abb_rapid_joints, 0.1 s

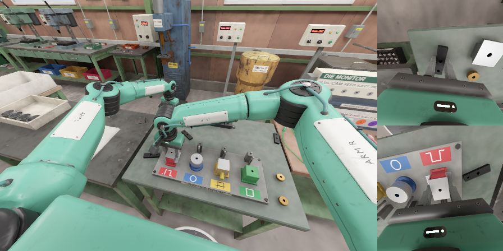R joints 99 -7 -104 94 -82 75 99, 435 173 75, 0 0 -100, 1 100 0, 41. L joints 91 26 -112 48 106 -74 6, 786 305 15, 0 0 -100, -23 -97 0, 22. Torso joints 583. Base. Camera 136 22 559, 70 17 -69, 24 -97 0
T_ROB_R: MoveAbsJ [98.7,-6.5,-103.6,93.7,-82.4,75.2,98.6], vmax, fine, tool0;
T_ROB_R: g_MoveTo 41.2;
T_ROB_L: MoveAbsJ [90.7,25.7,-112.1,47.6,105.7,-74.4,6.1], vmax, fine, tool0;
T_ROB_L: g_MoveTo 22.3;
Set_torso [583.2];
Set_base [0.0,0.0,0.0];

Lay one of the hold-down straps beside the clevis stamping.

T_ROB_R: MoveAbsJ [98.2,-6.6,-104.1,93.6,-83.0,74.8,98.7], vmax, fine, tool0;
T_ROB_R: g_MoveTo 31.4;
T_ROB_L: MoveAbsJ [90.6,25.8,-112.1,47.7,105.6,-74.2,6.2], vmax, fine, tool0;
T_ROB_L: g_MoveTo 0.0;
Set_base [0.1,0.1,0.0];
